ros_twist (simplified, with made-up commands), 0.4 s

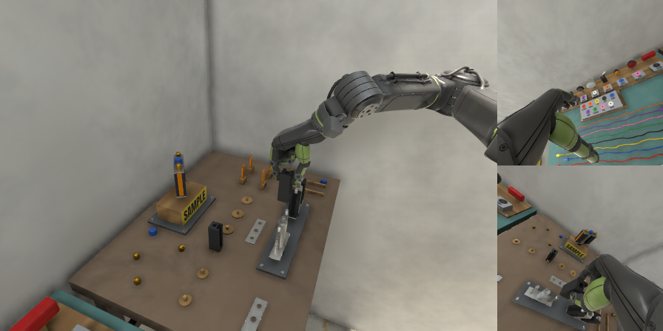R 382 -392 203, 1 0 -100, 96 -30 1, 9, tips 16 30 124, 17 63 126, 6 45 63, -10 43 56, -22 42 51. L 511 320 382, 0 0 -100, -100 0 0, 96, tips 15 12 123, 21 -106 124, 4 -106 125, -13 -107 122, -28 -104 102. Base. Camera 401 137 547, 11 -85 -52, -99 -14 3

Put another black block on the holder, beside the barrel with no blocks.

right_twist: {linear: {x: -0.020, y: 0.016, z: -0.030}, angular: {x: -0.01, y: -0.01, z: 0.10}}
right_gripper: {position: 0.000}
right_thumb: {thumb_x: 0.000, thumb_y: 0.000, thumb_z: 0.000}
right_index: {index_x: 0.000, index_y: 0.000, index_z: 0.000}
right_middle: {middle_x: 0.000, middle_y: 0.000, middle_z: 0.000}
right_ring: {ring_x: 0.000, ring_y: 0.000, ring_z: 0.000}
right_little: {little_x: 0.000, little_y: 0.000, little_z: 0.000}
left_twist: {linear: {x: 0.001, y: 0.000, z: -0.001}, angular: {x: 0.00, y: 0.00, z: 0.00}}
left_gripper: {position: 0.096}
left_thumb: {thumb_x: 0.000, thumb_y: 0.000, thumb_z: 0.000}
left_index: {index_x: 0.000, index_y: 0.000, index_z: 0.000}
left_middle: {middle_x: 0.000, middle_y: 0.000, middle_z: 0.000}
left_ring: {ring_x: 0.000, ring_y: 0.000, ring_z: 0.000}
left_little: {little_x: 0.000, little_y: 0.000, little_z: 0.000}
cmd_vel: {linear: {x: 0.000, y: 0.000}, angular: {z: 0.000}}
